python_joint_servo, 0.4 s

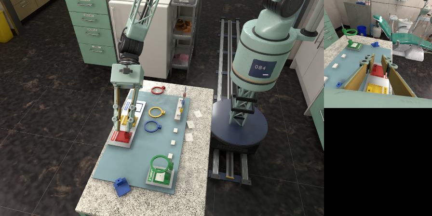R joints 55 55 101 -80 -49 31, 771 -609 104, 83 11 -55, 12 -99 -2, 29. Torso joints 190. Base. Camera 1276 -342 788, -67 -15 -73, -21 98 0
arm.servo_j([0.952, 0.953, 1.756, -1.402, -0.847, 0.543])
arm.gripper.move(0.029)
torso.move(0.190)
base.move(0.000, 0.000, 0.000)

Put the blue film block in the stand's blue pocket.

arm.servo_j([0.909, 1.050, 1.362, -1.892, -0.974, 0.979])
arm.gripper.move(0.041)
